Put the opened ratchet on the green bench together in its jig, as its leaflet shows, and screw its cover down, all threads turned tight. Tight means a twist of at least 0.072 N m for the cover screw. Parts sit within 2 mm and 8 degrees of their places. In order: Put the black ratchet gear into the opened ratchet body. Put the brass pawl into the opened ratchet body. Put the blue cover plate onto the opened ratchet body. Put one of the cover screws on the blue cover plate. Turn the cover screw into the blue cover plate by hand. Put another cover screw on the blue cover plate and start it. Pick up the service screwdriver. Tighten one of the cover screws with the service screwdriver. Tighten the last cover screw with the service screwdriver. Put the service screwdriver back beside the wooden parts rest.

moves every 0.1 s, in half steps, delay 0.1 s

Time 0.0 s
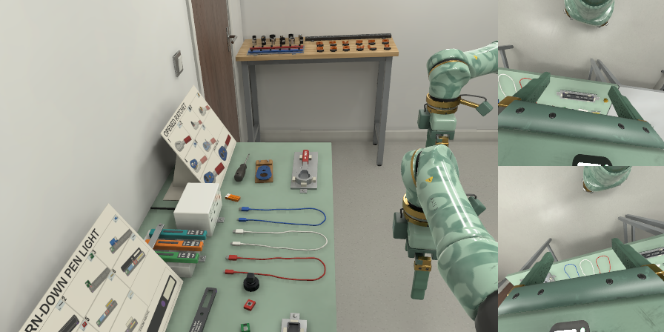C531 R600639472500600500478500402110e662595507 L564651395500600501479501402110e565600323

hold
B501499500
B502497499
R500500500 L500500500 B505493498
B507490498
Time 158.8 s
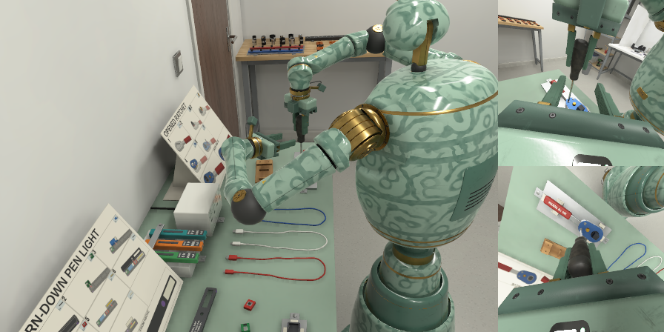C531 R532674588500600501563501422029e599606613 L519674574578519560561500421056e488665471

R500488500500460500500
R500494500500410500500
R500498500500384500500
R500500500500378500500
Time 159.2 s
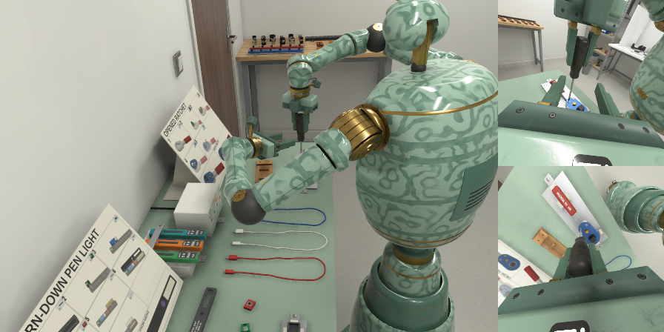C531 R532673589500600500589500454029e599605613 L519674574578519560561500421056e488665471

R500498500500380500500
R500498500500380500500
R501498498500378500500
R501500498499378502500
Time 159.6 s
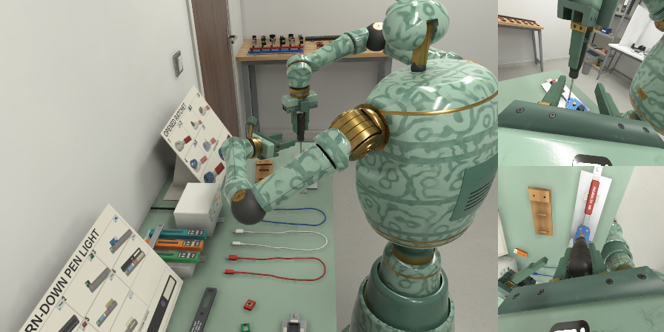C531 R532673589500600500592500540029e598604612 L519674574578519560561500421056e488665471

R501498498499378502500
R500498500500378500500
R500498500500380500500
R501500498500378500500
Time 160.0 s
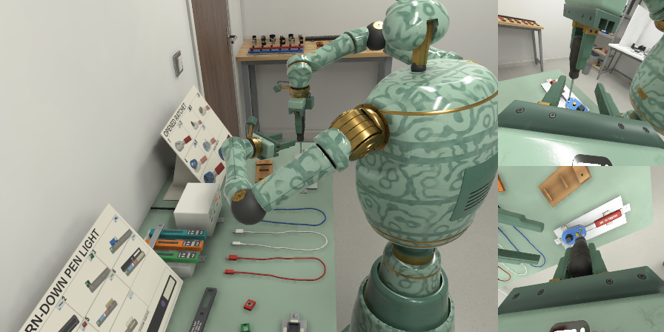C531 R531673589500600500515500599029e598603611 L519674574578519560561500421056e488665471

R501500498500378500500
R501498498500378500500
R501498498499378502500
R503498499499380502500
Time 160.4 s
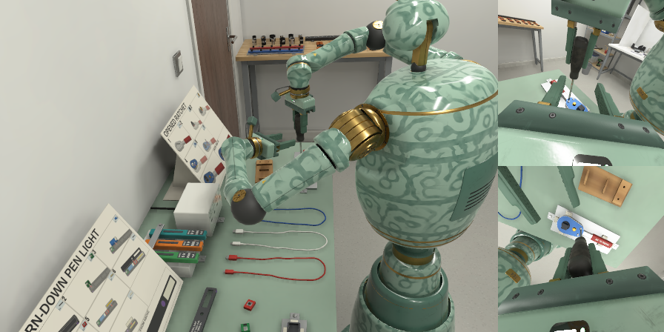C531 R531673588500600501440500580029e598603611 L519674574578519560561500421056e488665471

R502498501500380500500
R500498500500378500500
R501498498500380500500
R503498499500380500500
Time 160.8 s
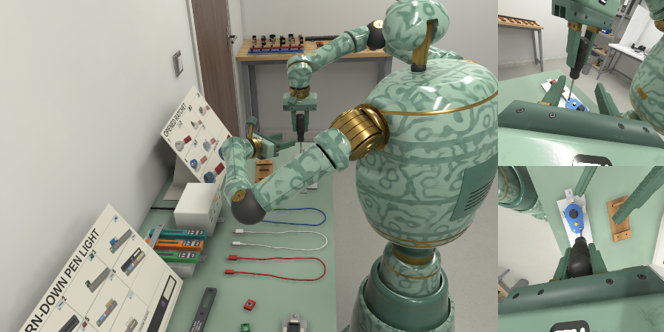C531 R532673588500600500400500492029e599602611 L519674574578519560561500421056e488665471

R502498501500380500500
R500500500500386500500
R501508498500428500500
R501514498500482500500
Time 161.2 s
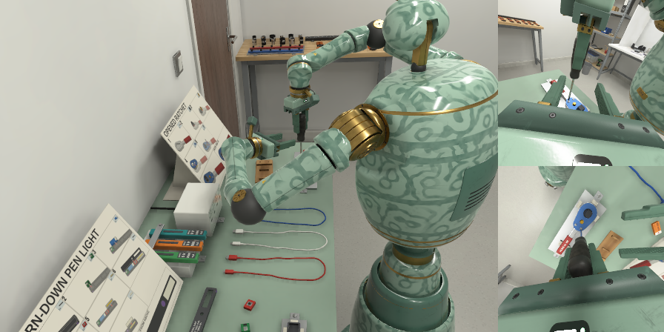C531 R532673588500600500430500429029e598602611 L519674574578519560561500421056e488665471

R501510498500544500500
R500504500500592500500
R500504500500616500500
R500504500500622500500
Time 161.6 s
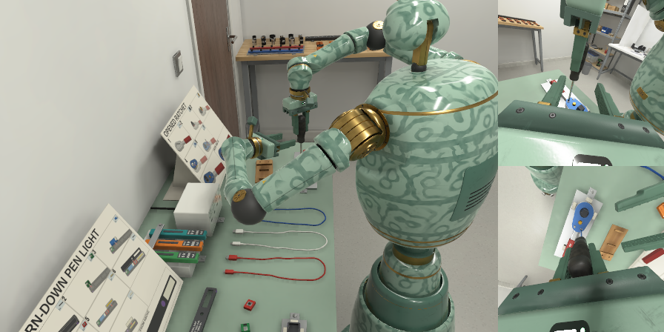C531 R532674588500600500408500462029e598603611 L519674574578519560561500421056e488665471

R502504501500622500500
R502504501500622500500
R502504501500622500500
R500504500501624498500
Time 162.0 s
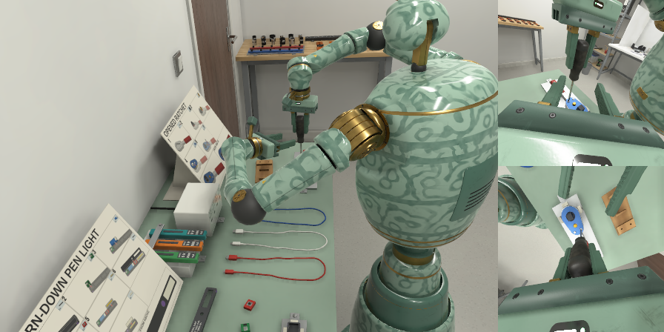C531 R532674588499600500417500556029e598603612 L519674574578519560561500421056e488665471

R500504500501624498500
R502504501501622498500
R502504501500622500500
R502504501500622500500
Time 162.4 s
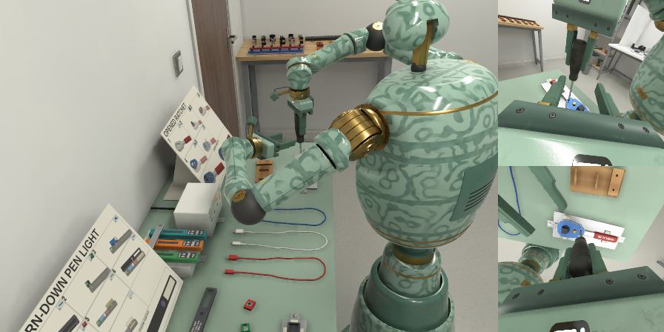C531 R531674589500600500492500600029e598604612 L519674574578519560561500421056e488665471

R502504501500622500500
R503504499501622498500
R503504499501622498500
R503504499501624498500
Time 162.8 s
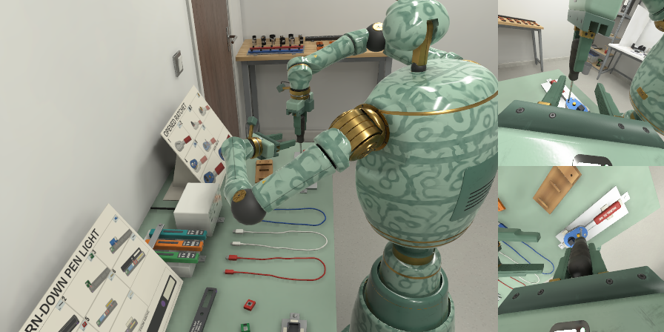C531 R532674589500600500564500577029e598605612 L519674574578519560561500421056e488665471

R502504501500622500500
R502504501500620500500
R502504501500622500500
R500504500500622500500
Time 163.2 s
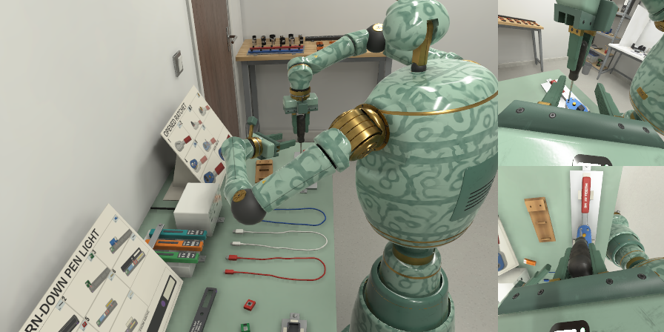C531 R532674589500600500600500499029e599606613 L519674574578519560561500421056e488665471

R500504500500622500500
R500504500500614500500
R502504501500574500500
hold
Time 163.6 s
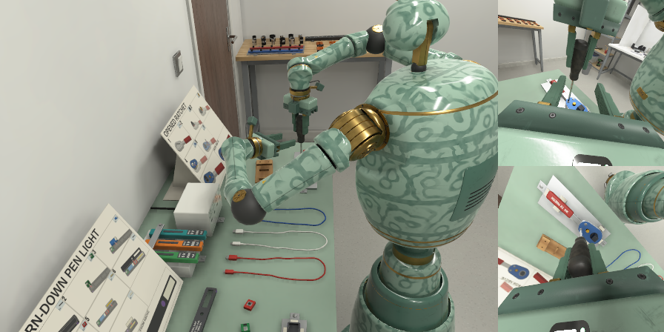C531 R532674588500600501567500426029e599607613 L519674574578519560561500421056e488665471

hold
R500504500500502500500
hold
R500504500500502500500
R502496501500506500500
R502490501500502500500
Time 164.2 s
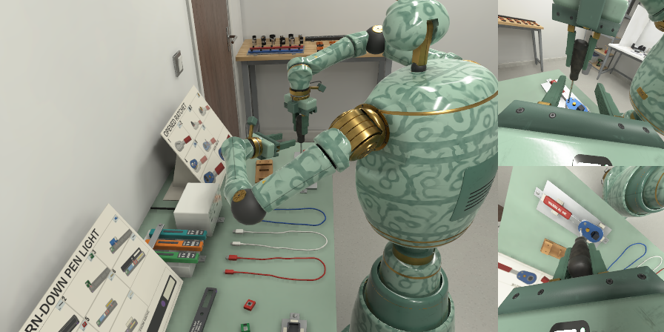C531 R532674588500600500563500422029e598607613 L519674574578519560561500421056e488665471

R502490501500460500500
R501494498500410500500
R500498500500384500500
R500498500500380500500
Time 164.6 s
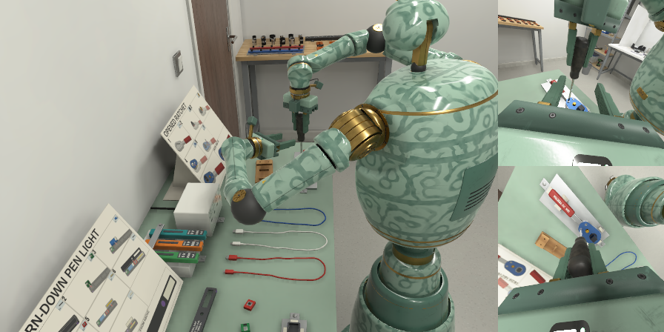C531 R532673588500600500589500454029e599605613 L519674574578519560561500421056e488665471

R500498500500378500500
R500498500499380502500
R500498500499378502500
R500498500500378500500
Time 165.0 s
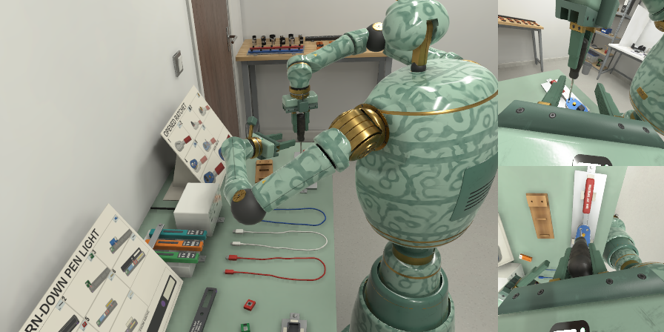C531 R532673589500600500595500530029e599605612 L519674574578519560561500421056e488665471

R501500498500378500500
R501500498500378500500
R501498498499380502500
R501498498499378502500
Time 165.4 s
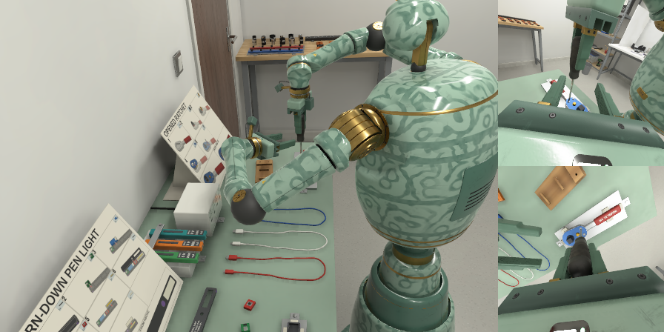C531 R532673589500600500526500597029e598603612 L519674574578519560561500421056e488665471

R501498498500378500500
R501498498500380500500
R501498498500380500500
R502500501500378500500
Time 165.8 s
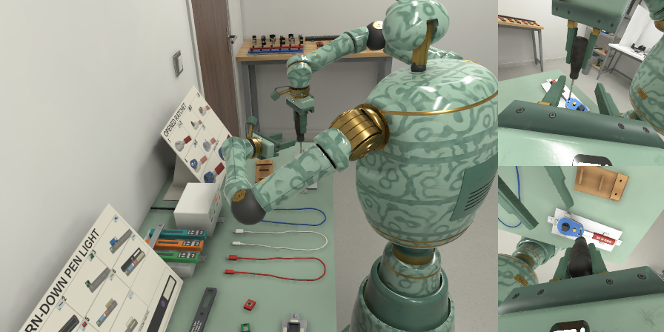C531 R532673588500600500440500580029e598603611 L519674574578519560561500421056e488665471

R500500500500380500500
R501498498499380502500
R501498498499378502500
R502498501500378500500
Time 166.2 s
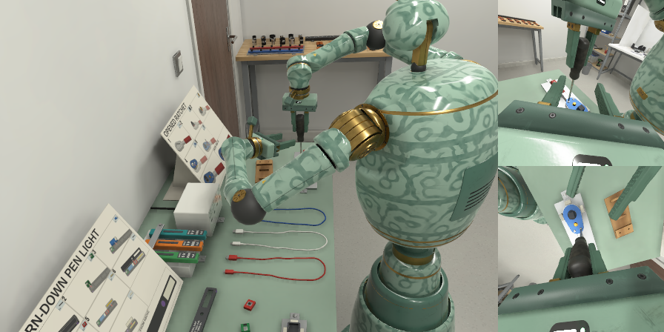C531 R532673588500600500401500515029e598602611 L519674574578519560561500421056e488665471

R502498501500380500500
R501500498500386500500
R501506498500428500500
R501512498500480500500
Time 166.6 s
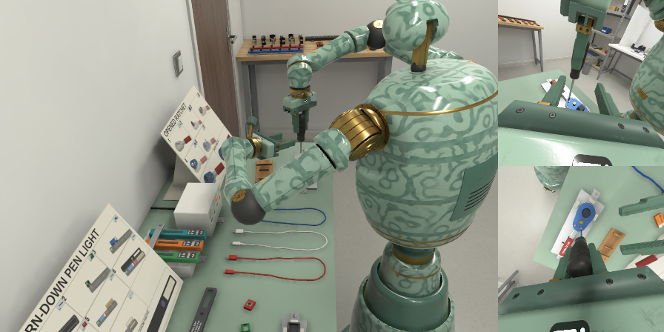C531 R532673588500600500425500434029e599602611 L519674574578519560561500421056e488665471

R500510500500544500500
R502506501500594500500
R502504501500618500500
R500504500501622498500
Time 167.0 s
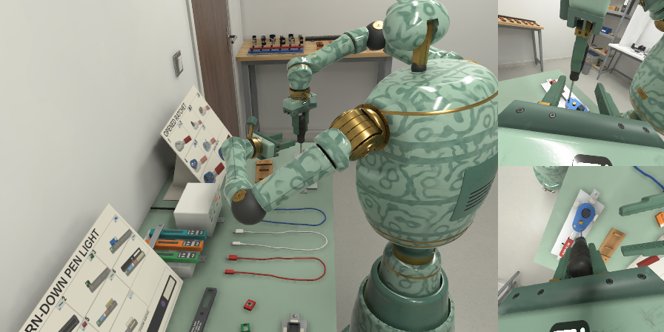C531 R532675588500600500408500462029e598603612 L519674574578519560561500421056e488665471

R500504500501622498500
R500504500501620498500
R502504501500622500500
R502504501500624500500
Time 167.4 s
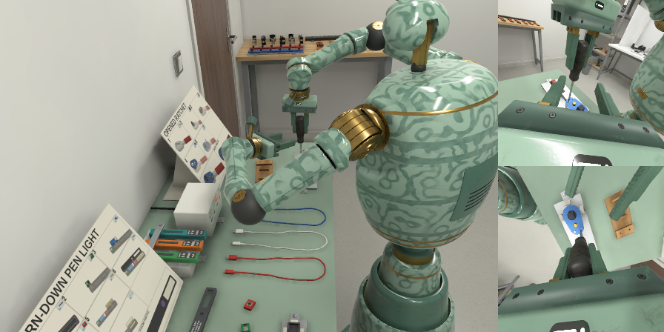C531 R531675588500600500412500548029e598604612 L519674574578519560561500421056e488665471

R502504501500622500500
R502504501501620498500
R501504498501622498500
R503504499501620498500
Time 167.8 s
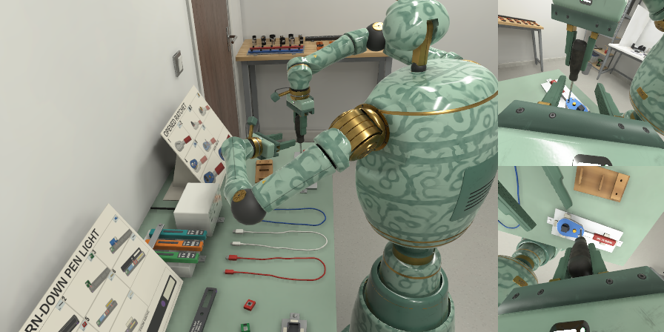C531 R531675589500600500471500596029e598604612 L519674574578519560561500421056e488665471

R503504499500622500500
R502504501500622500500
R502504501501622498500
R502504501501622498500
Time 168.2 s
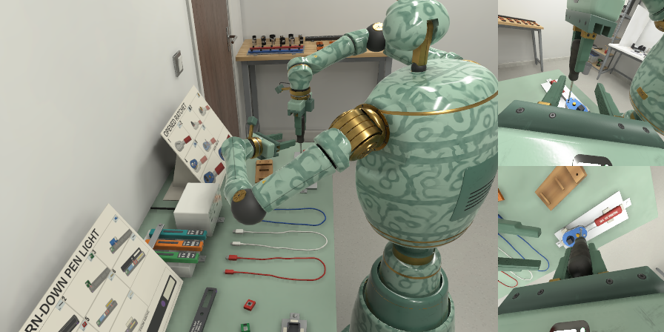C531 R532675589500600500564500577029e598605612 L519674574578519560561500421056e488665471

R503504499500622500500
R503504499500622500500
R502504501500622500500
R500500500500476500500
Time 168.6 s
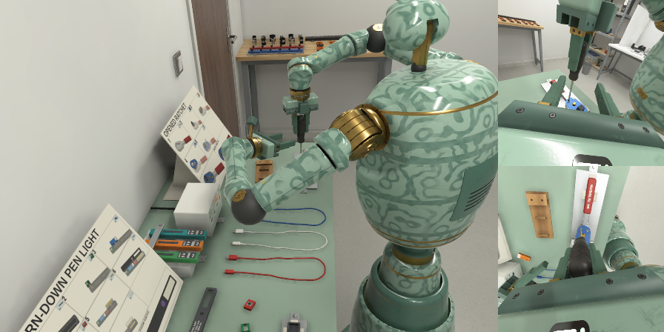C531 R532675588499600500599501511029e599606613 L519674574578519560561500421056e488665471

hold
hold
hold
hold
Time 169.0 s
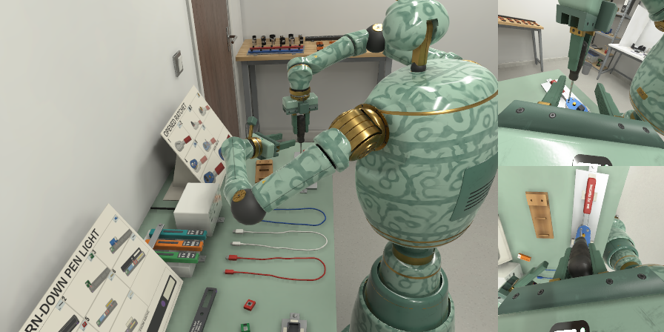C531 R532675589500600500598500521029e599606613 L519674574578519560561500421056e488665471

R500502500500530500500
R502504501500556500500
R502504501500544500500
R502504501500518500500
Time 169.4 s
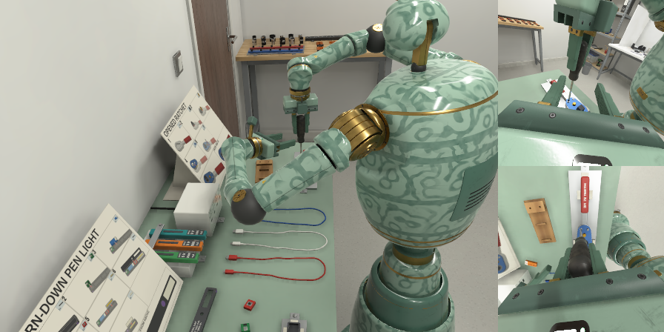C531 R532675589499600500600501498029e599606613 L519674574578519560561500421056e488665470

hold
hold
hold
R500504500500492500500
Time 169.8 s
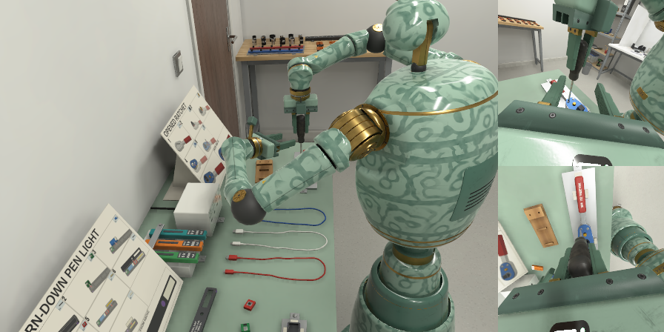C531 R532675589499600500600501495029e599606613 L519674574578519560561500421056e488665471

R500500500500482500500
R500490500500484500500
R502478501500490500500 L503498502
R511474501500478500500 L520494513502500497500
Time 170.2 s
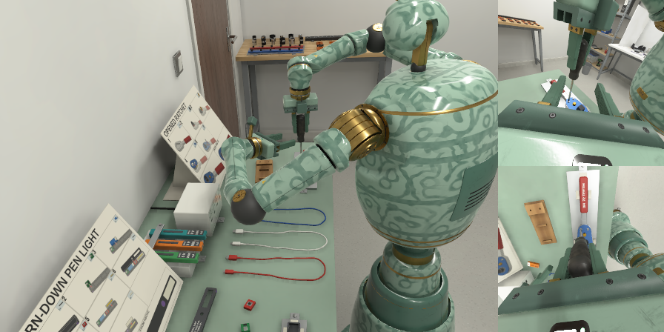C531 R532673589500600500600500504029e599605613 L519674574578519560561500421056e488665471

R519476499500458500500 L540492527506500494500
R522476501500446500500 L557490541507500492500
R522478501500444500500 L567486548508500490500
R522478501500444500500 L563486547508500490500
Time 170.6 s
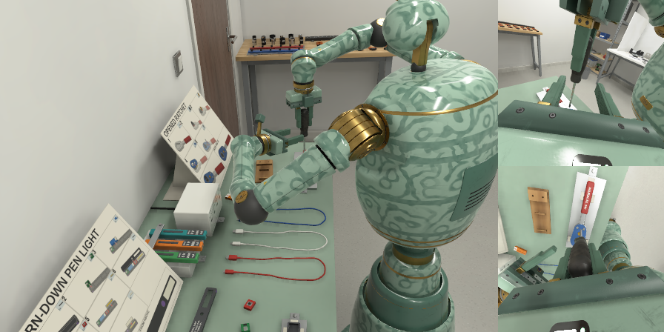C531 R535668589500600500594500535029e602602614 L528672581579513560561500420056e489669475

R522480498500448500500 L554488539507500492500
R514486499500468500500 L537492528
L525496516502500497500
L512498507
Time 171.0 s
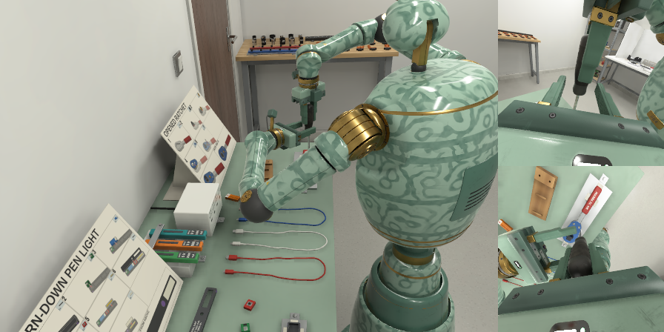C531 R539665589499600500579500561029e605599615 L538671589579507560560500420056e492674484

L503498502501500498460
L500498500500498500460
L500498500500498500460
L501500498500500500490
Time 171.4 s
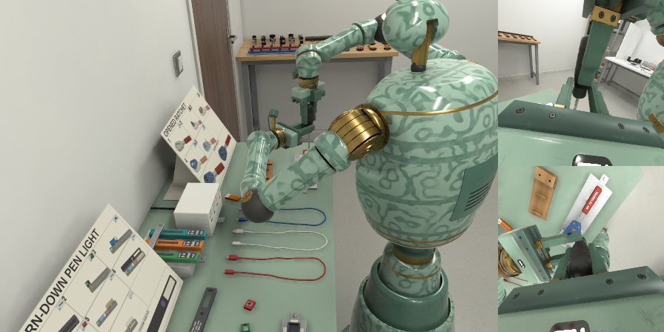C531 R539665589500600500579500561029e605599615 L539670589579505561561500421028e493675485

L500500500500500500490
L500500500500500500490
hold
L501498498
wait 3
R500500500500500500523
hold
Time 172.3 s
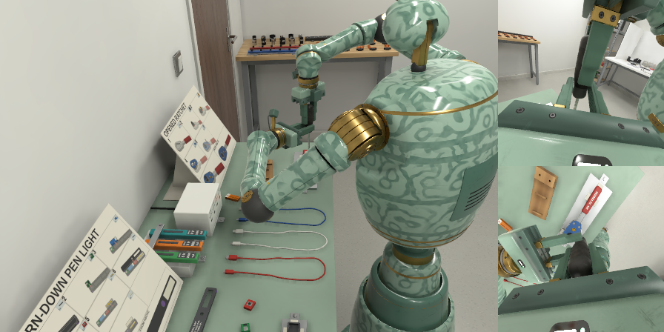C531 R539665589500600500579500561037e605599615 L539670589579505561561500420028e493675485

hold
hold
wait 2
R503472499
R502440501
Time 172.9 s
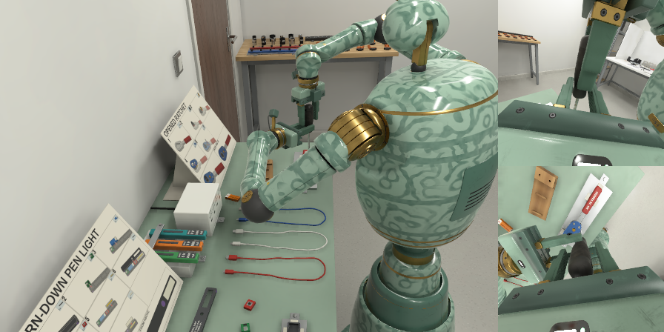C531 R539663589500600500579500561052e605598615 L539670589579505561561500421028e493675485

R501410503
R501400507 L501500498499502502500
R501410539 L497508498493508512500
R497440571500500500494 L489516499484518525500
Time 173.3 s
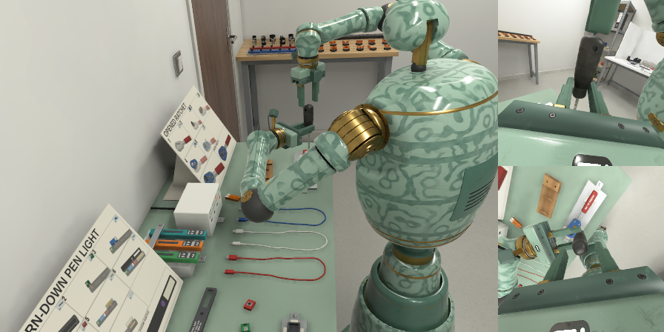C531 R539646590500600500579500561052e608590612 L539671589580507560560500420028e493675485

R482496586 L481528497476530539500
R467542580 L473536494473538549500
R464560565 L463538493477542554500
R472554551 L454536493482548557500
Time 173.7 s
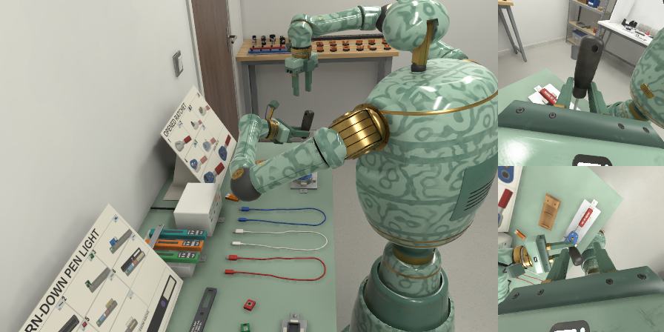C531 R534647607500600499579501561046e607591613 L534677588584540537540501408028e486664495

R486534538 L451536493487550557500
R495514529 L447536496492552555500
R498502515 L442536498497556551500
L436536499502560549500
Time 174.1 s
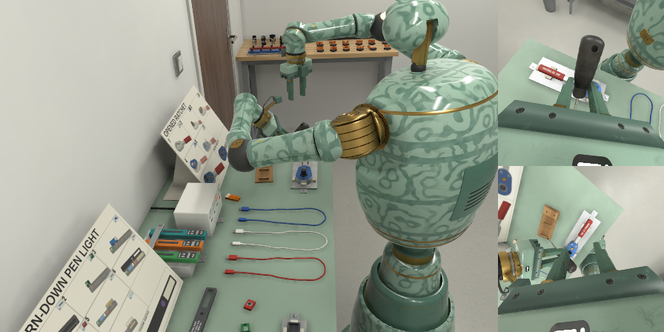C531 R531653615500600500579501561046e604597613 L522685587569573503503501400028e485651512

R501500498 L436536501508562543500
L435534505513564539500
L435534510516566537500
L434532512518568533500
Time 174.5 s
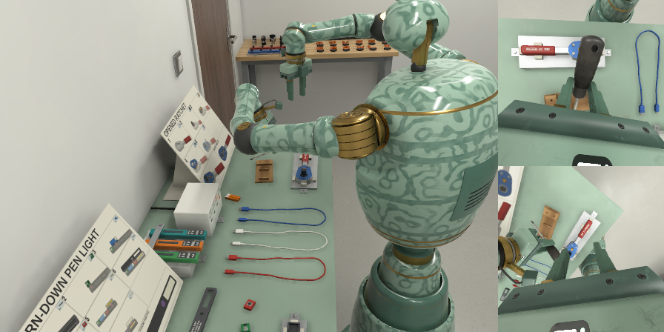C531 R531653615500600500579500561046e604597613 L508692588539590483458501409028e490645525

L437530515520568525500e520526518
L438530516521570521500
L442530518523570517500
L443530521523572513500
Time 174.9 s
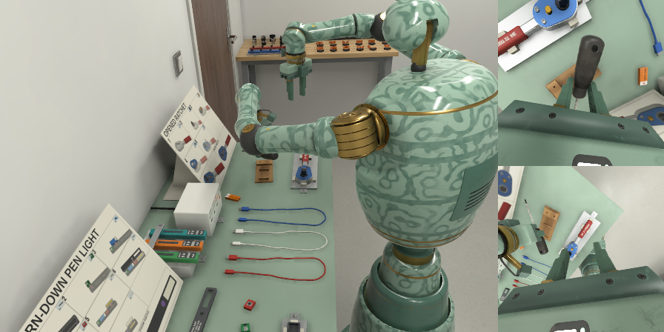C531 R531653615500600500579500561046e604597613 L492699592511598484416500446028e494650529

L446528523523574508500
L448526524521574507500
L452524524519572503500
L458526522515568502500
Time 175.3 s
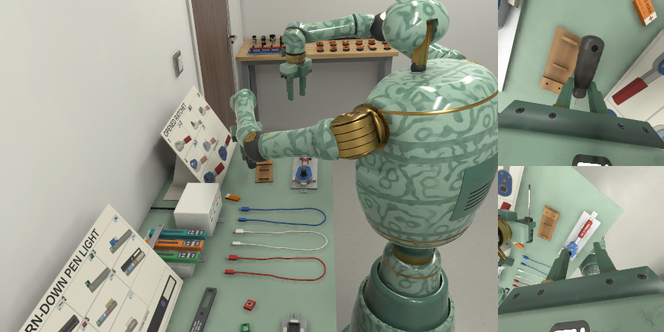C531 R531653615500600500579500561046e604597613 L481704597501600495400500496028e497655529

L472538517512548500500
L488552509507524499500
L498550503504510500500
L502538501
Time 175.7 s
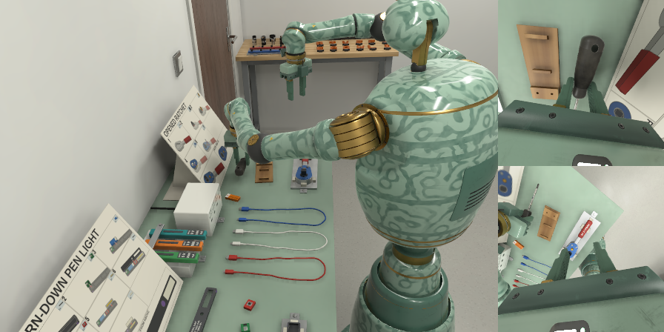C531 R531653615500600500579500561046e604597613 L476712599500600499402500518028e498657531

L502524501
L503516499
L503508499
hold
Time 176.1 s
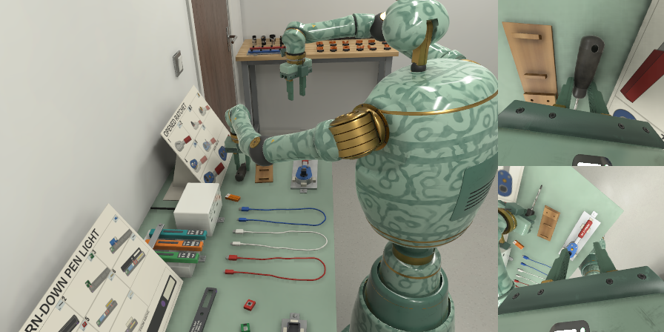C531 R531653615499600500579500561046e604597613 L476717599500600500402500519028e500659531

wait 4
R498498499
hold
hold
hold
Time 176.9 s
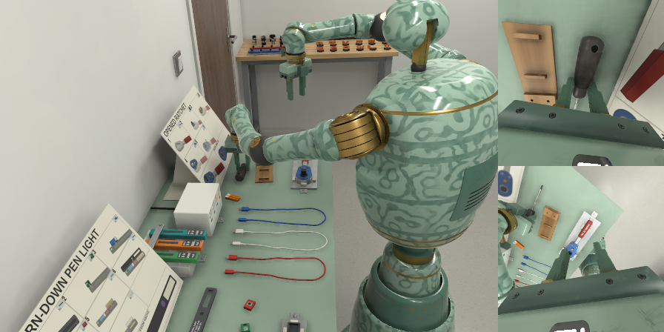C531 R531653615500600500579500561046e604597613 L476717599500600500402500519028e500659531

L502500501500500500518
L502498501
hold
L501492498
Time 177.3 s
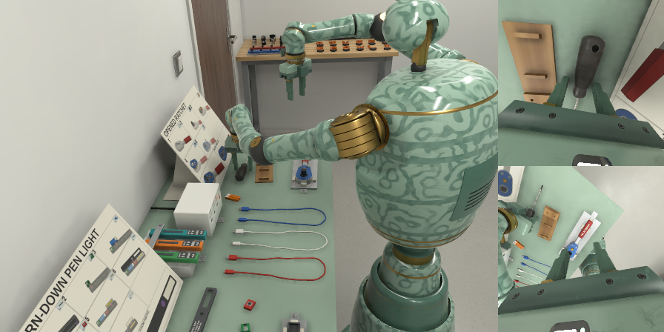C531 R531653615500600500579500561046e604597613 L476717599500600500402500519046e500659531

L501472498
L501448498
L500424500
L499410497
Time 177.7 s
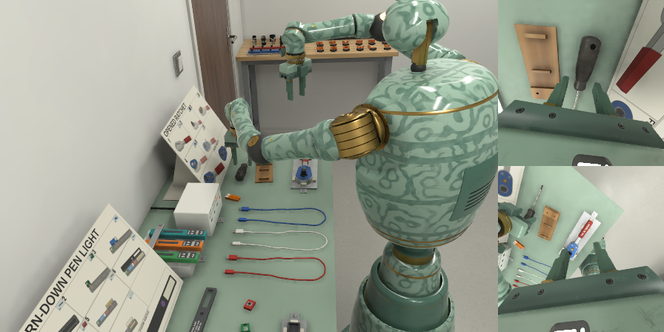C531 R531653615500600500579500561046e604597613 L477709599500600500402500519046e499657530

L499412497
L501428498
L501450498
L501466498
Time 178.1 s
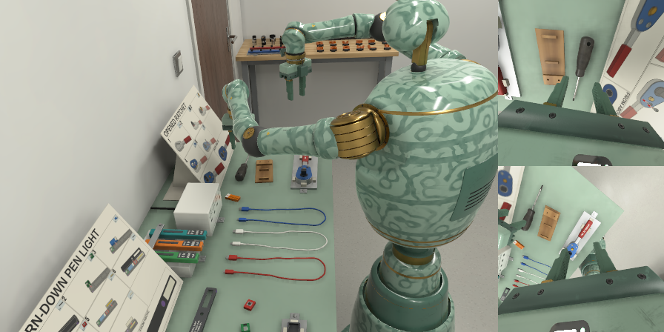C531 R531653615500600500579500561046e604597613 L476693599500600501402499519046e495650530

L500482500
hold
hold
hold
